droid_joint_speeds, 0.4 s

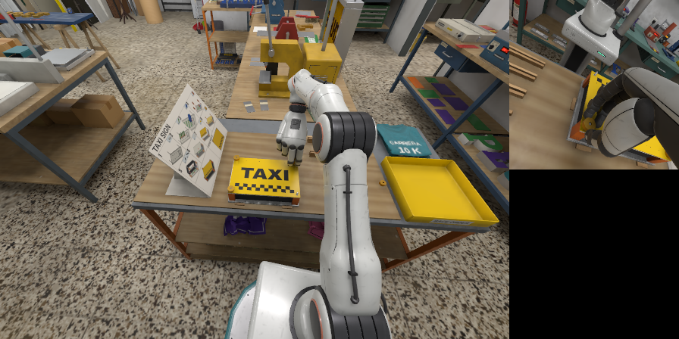R joints -12 48 61 -47 141 141, 592 117 96, -4 -4 -100, -100 6 4, 12, tips 15 49 175, 34 85 178, 8 79 176, -14 60 80, -31 60 72. Torso joints 507. Base. Head 11 51. Camera 17 173 708, 62 12 -78, 20 -98 0

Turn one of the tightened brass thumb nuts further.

[0.00, 0.00, 0.00, 0.00, 0.00, 0.00, 0.87, -0.027, -0.065, 0.021, 0.008, 0.043, 0.013, -0.001, 0.028, 0.011, 0.000, 0.000, 0.000, 0.000, 0.000, 0.000, 0.000, 0.000, 0.000, 0.000, 0.00, 0.00]
